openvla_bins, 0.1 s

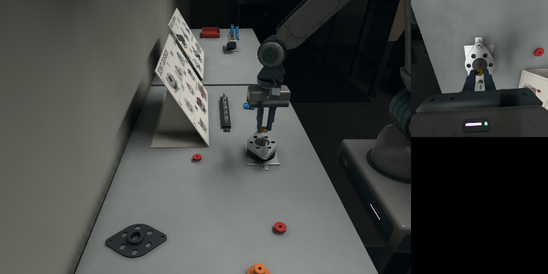R 175 -33 879, 0 84 55, -100 3 -3, 18. Camera 563, -1 -84 -55

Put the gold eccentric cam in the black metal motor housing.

128 129 129 128 129 128 1
